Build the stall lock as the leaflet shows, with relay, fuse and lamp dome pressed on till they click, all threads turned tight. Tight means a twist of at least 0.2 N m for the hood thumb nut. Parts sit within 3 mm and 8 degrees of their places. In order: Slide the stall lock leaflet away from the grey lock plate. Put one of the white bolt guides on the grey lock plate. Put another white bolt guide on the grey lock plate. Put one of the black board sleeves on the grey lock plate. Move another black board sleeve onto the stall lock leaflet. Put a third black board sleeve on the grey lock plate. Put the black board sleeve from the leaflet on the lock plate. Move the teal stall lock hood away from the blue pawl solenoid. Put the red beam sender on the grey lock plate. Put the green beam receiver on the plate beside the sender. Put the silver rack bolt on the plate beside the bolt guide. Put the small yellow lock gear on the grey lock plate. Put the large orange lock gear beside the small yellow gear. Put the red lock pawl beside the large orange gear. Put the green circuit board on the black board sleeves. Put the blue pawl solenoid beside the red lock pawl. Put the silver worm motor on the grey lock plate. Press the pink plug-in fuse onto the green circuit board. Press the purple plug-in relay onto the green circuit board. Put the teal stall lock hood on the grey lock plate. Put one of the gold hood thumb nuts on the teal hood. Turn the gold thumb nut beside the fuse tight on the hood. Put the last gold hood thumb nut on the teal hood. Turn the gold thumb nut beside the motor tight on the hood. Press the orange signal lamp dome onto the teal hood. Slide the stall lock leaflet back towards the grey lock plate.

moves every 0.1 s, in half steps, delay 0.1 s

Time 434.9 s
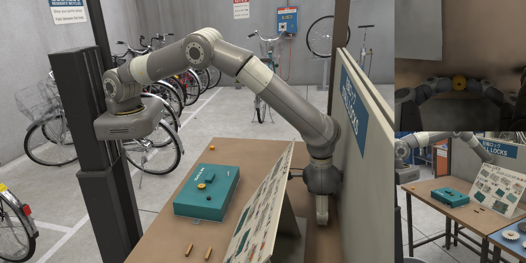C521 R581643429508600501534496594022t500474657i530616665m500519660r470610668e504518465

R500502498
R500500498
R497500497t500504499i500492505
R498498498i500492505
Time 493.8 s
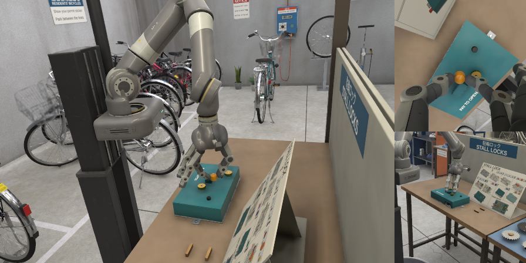C521 R502616453500600501402500482018t500477676i530605671m500518678r470606671e497481526

R482516455
R487518466
R491516479
R496514491
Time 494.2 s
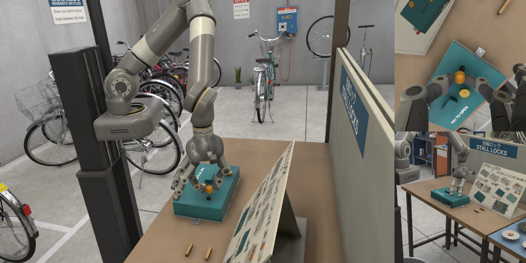C521 R498619443500600501402500482018t500477676i530605671m500518678r470606671e500484516

R498508498
R500502500
hold
hold
R500502500
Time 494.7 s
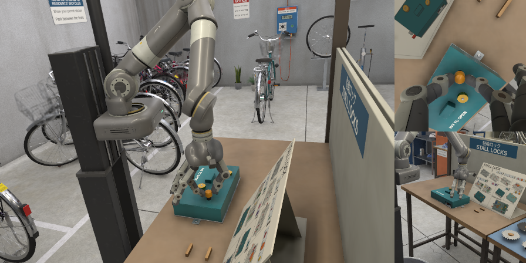C521 R497621441500600500402500482018t500477676i530605671m500518678r470606671e501485514

R500506498502500500500
R500506498
R500504500
R500504502
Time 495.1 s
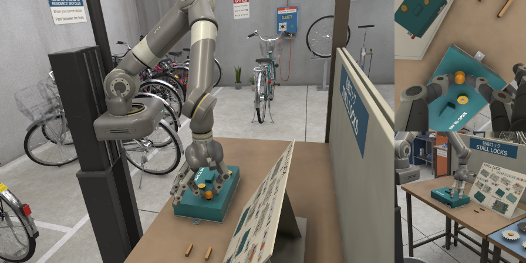C521 R497622441500600501402500482018t500477676i530605671m500518678r470606671e502486513

R500508500
R500510498
R500510500
hold
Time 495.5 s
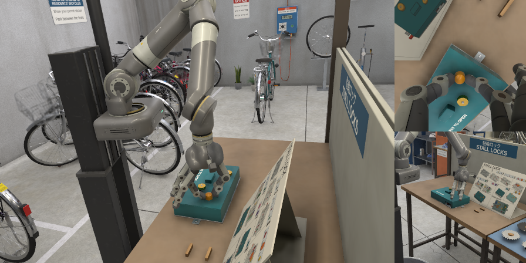C521 R497624441500600501402500482018t500478676i530605671m500518678r470606671e502487512

hold
hold
Rt500513495i500502499m500481492r500502499
R502502500t500524489m500464481
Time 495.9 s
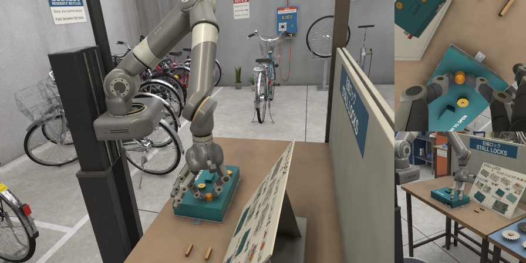C521 R497625441500600501402500482018t500478676i530605671m500518678r470606671e503487512

R502508500t500535482i500498501m500449467r500498501
R500510500t500534482i500495503m500449467r500496502
R500514500i500493504r500494503
R500518500i500493504r500493503
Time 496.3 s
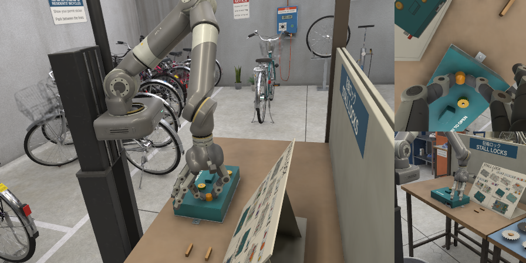C521 R497625441500600501402500482014t500480675i530604672m500518677r470604672e503488511

R500522500r500493503
R500526500i500496502r500494503
R500530500
R500534500
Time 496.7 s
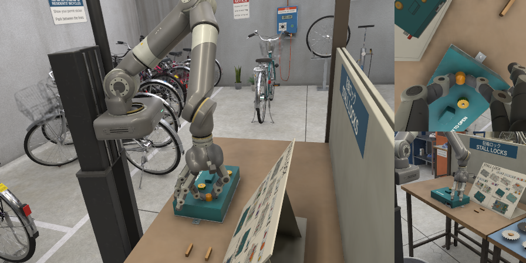C521 R497625441501600500402501482014t500480674i530598675m500518677r470597675e503488511

hold
Ri500498500r500499501
R500528500
R500520500
R500512500
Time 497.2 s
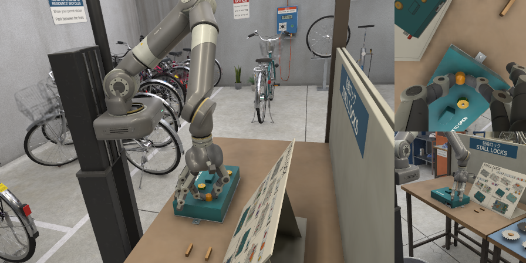C521 R497625441501600500402501482014t500480674i530595676m500518677r470595676e503488511

R500506500
R500504500
hold
hold
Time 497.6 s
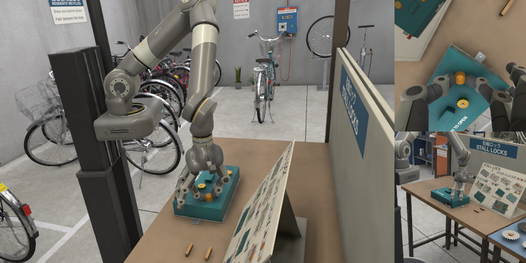C521 R497625441500600501402500482014t500480674i530595676m500517677r470595677e503488511

R502502500t500529486i500498501m500455474r500499500
R502498500t500524490i500496502m500462480r500498501
Rt500519493i500495502m500469486r500497501
R500496500t500514495i500493503m500477490r500495502
R500494500t500508498i500491503m500485495r500493503
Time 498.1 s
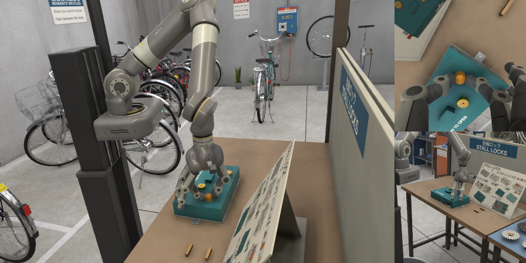C521 R497625441500600501402500482015t500480675i530592677m500518677r470593677e503488512

R502494500t500504499i500495502m500492498r500495502
R502494500i500503499r500501499
Ri500509497m500491497r500507497
Ri500511496r500509496
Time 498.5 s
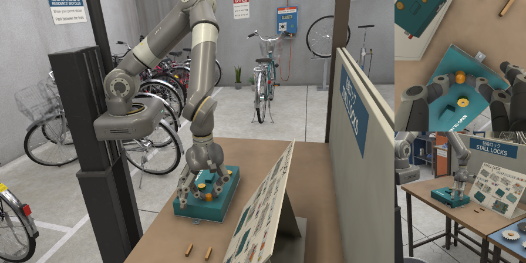C521 R497624441500600501402500482017t500479676i530586679m500519679r470588679e503487512

R500498500i500509496m500490496r500508496
Rt500503499i500504498m500492497r500503498
Rt500501500i500498501m500497499r500498501
Rt500499500i500495502m500501500r500496502
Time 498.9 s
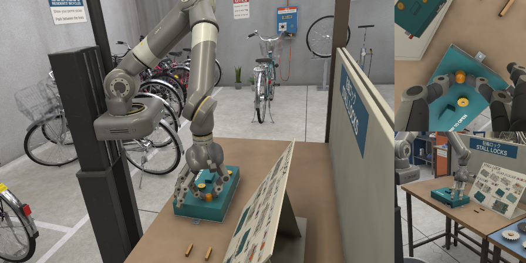C521 R497624441500600501402500482017t500479676i530597675m500519679r470597675e502487512

Rt500498500i500495502m500502500r500496502
Rt500496500m500503500
Rt500495500m500504500
Rt500496500i500514493m500505500r500514493
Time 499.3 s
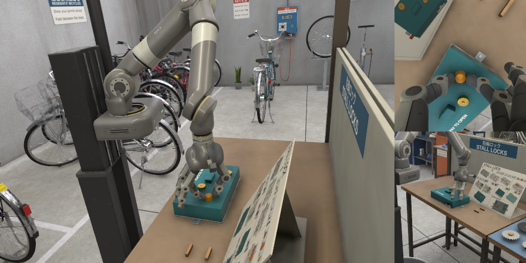C521 R497624441500600501402500482022t500476676i530592677m500522679r470593677e502487512

Ri500521489m500503499r500517491
Ri500521488r500521488
Ri500516489r500516489
Ri500513490r500514490
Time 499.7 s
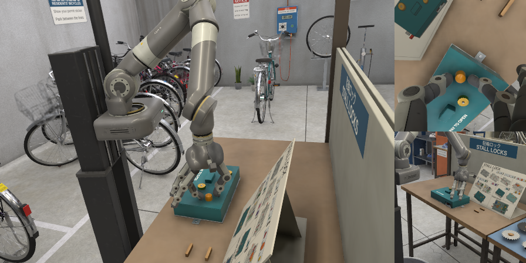C521 R497624441500600501402500482029t500473676i530612667m500525678r470611667e502487512

Ri500510492r500510492
R500498500r500507495
R500490500
R500486500
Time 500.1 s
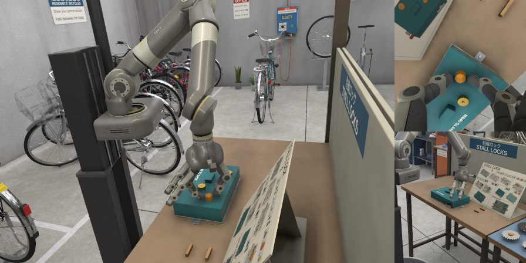C521 R497624441500600501402500482029t500473676i530623658m500525678r470624657e502487512

R498490500i500501499
Rr500502498
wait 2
Rt500496501i500499501m500503501r500501499
Rt500481506i500491508m500518505r500493506
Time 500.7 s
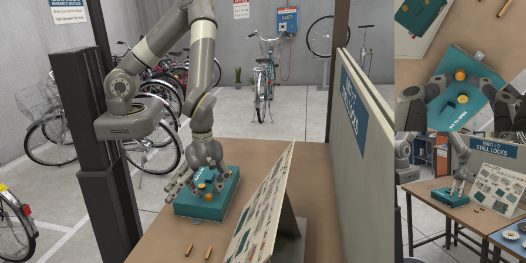C521 R497622441500600501402500482029t500473676i530624657m500525678r470623659e501485513

Rt500457506i500479515m500542505r500482513
Rt500442500i500471518m500551501r500473516
Ri500474514m500547495r500476513
Ri500484508r500484507
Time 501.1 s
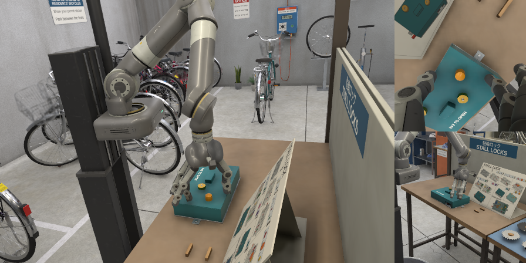C521 R497622441500600501402500482117t500430682i530601673m500569683r470601673e501485513

Rt500485495m500515496
hold
hold
R500472500t500505499i500491500m500491500r500491501
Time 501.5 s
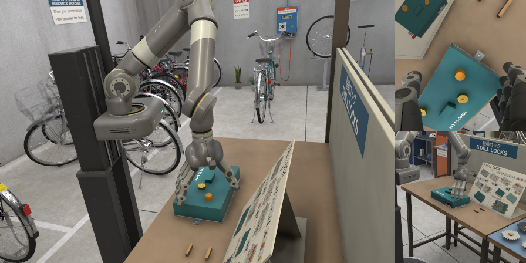C521 R497622441500600501402500482153t500410677i530591678m500590678r470591678e501485513

R502440500t500510499i500488500m500488500r500487500
R502412498500496500500t500510499i500489500m500489500r500488500
R504396489500488500500t500509499i500490499m500490499r500490499
R513394466502464500500t500507500i500489500m500489500r500489500
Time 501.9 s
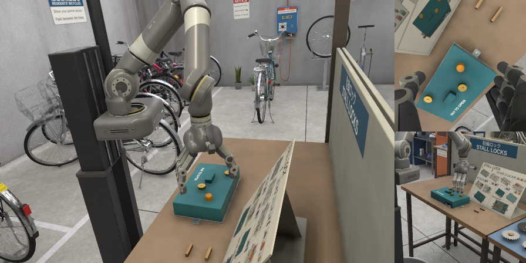C521 R497607441500600501402500480136t500419676i530578679m500578678r470577678e495479517

R522402442502440500500t500507500i500489500m500489500r500488500e453460471
R528414422502422500500t500507500i500488500m500488500r500488500e462472447
R532424413502410500500t500507499i500489500m500489500r500488500e468480429
R535436406502404498500t500507499i500489500m500489500r500488500e478492419
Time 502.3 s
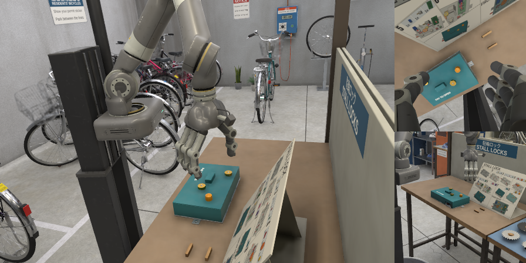C521 R503587427500600502423501436114t500427677i530564678m500564678r470564678e485470512

R537448406503404497500t500508499i500488500m500488500r500488500e490506414
R537458408503404497500t500509500i500488500m500488500r500488500e498518415
R540464410503402497500t500510500i500488500m500488500r500488500
R542468411504402499500t500511500i500488500m500488500r500488500
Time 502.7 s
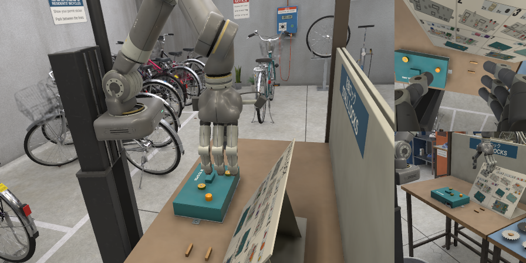C521 R511576407500600505486504401092t500436676i530550678m500551678r470549678e482471494

R547472414502402500500t500511500i500488500m500488500r500488500
R559474424502404500500t500511500i500488500m500488500r500489500
R568474434502408500500t500511500i500495500m500495500r500495500
R573478447502416500500t500512500i500495500m500495500r500496500
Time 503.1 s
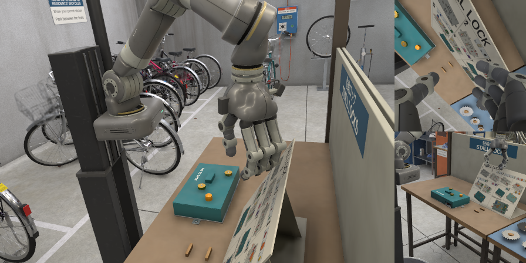C521 R522569389495600506557508418066t500448676i530537678m500537678r470536678e484480475

R572482456502424500500t500512500
R561494468500440500500t500512500
R541508481500460500500t500508499i500495499m500494499r500495499
R523512491500478498500t500503500i500499500m500499500r500499500
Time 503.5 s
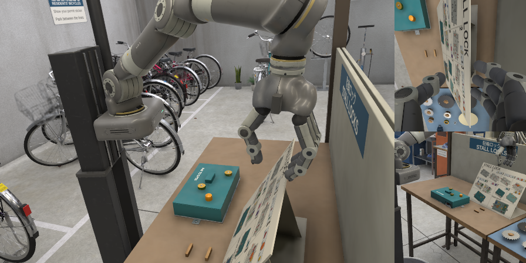C521 R536567381492600504590509457050t500461676i530534678m500534678r470534678e487494461

Rt500507498i500496499m500496499r500496499
R502500500t500502500i500502500m500502500r500502500
hold
hold
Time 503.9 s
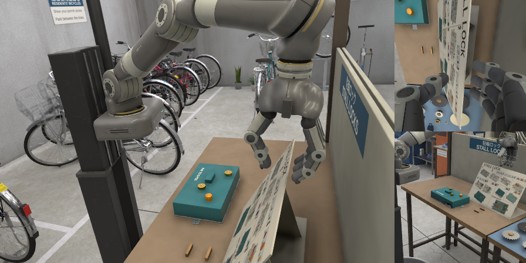C521 R538568380492600504592509463043t500465675i530531678m500531678r470531677e488497459

hold
R500516502t500503500i500496500m500496500r500497500
R500532502t500504500r500496500
R502542502i500496500m500496500
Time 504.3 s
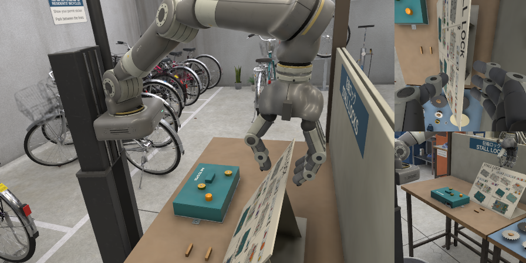C521 R538570380492600503592508462043t500466675i530532678m500531678r470532678e488497460

R500542502t500504500i500496500m500496500r500496500
R498534500t500504500i500496500m500496500r500496500
R500522500t500501500i500501500m500501500r500501500
R500510500t500508498i500496499m500496499r500497499
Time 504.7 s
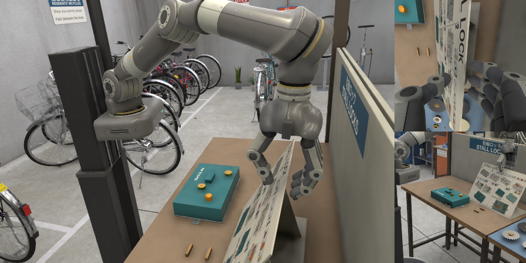C521 R538578380492600504592509462033t500470675i530527678m500527678r470527678e489499460

Rt500502500i500499500m500499500r500498500
Rt500510497i500495499m500494499r500495499
Rt500520493i500489497m500489497r500489497
R500500500t500502502i500497501m500497501r500497501
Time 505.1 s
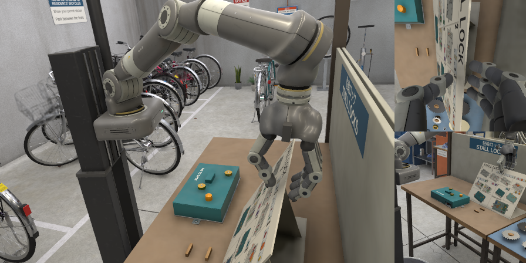C521 R538579380492600503592508462024t500476674i530524677m500524677r470524677e489499460

Rt500499503i500498502m500498502r500499502
Rt500496504i500500502m500500502r500500502
Rt500501502i500496501m500496501r500497501
Rt500503501i500495500m500495500r500495500
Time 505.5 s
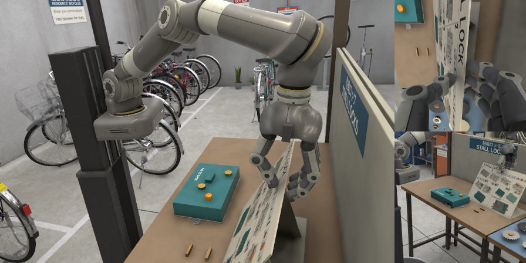C521 R538579380492600503592508462017t500480675i530520678m500520678r470521678e489499460

Rt500504500i500495500m500495500r500495500
Rt500505500i500494500m500494500r500495500
Rt500505500i500494500m500494500r500495500
Rt500505500i500494500m500494500r500495500
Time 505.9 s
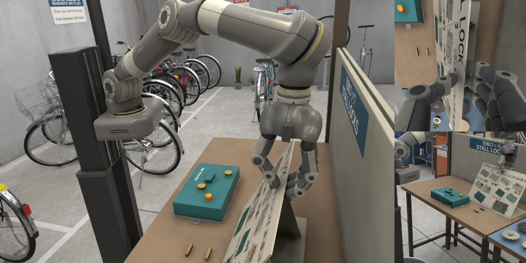C521 R538579380492600503592508462006t500484676i530514678m500514678r470515678e489499460

Rt500505500i500494500m500494500r500495500
R501500504t500499500m500499500r500495500
R507500523t500502499i500498499m500497499r500497500
R514500544t500507497i500496498m500495498r500498499
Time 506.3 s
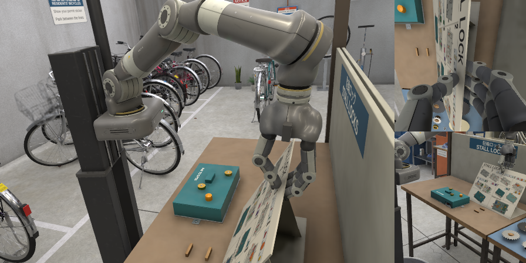C521 R538579380492600503592508462001t500486677i530510679m500510679r470511679e489498460

R522498563t500511495i500495497m500494497r500497498e515468550
R523498571t500512495m500494497r500496497e514466554
R524498573r500494497
R524496573t500510496
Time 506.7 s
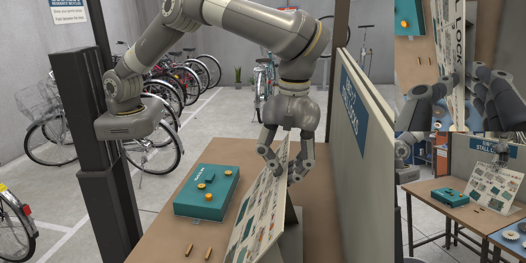C521 R543579394492600503592508463000t500487676i530508678m500510678r470512678e492492470

R523496571500500502500m500493497
R523498567
R517498552
R510498535
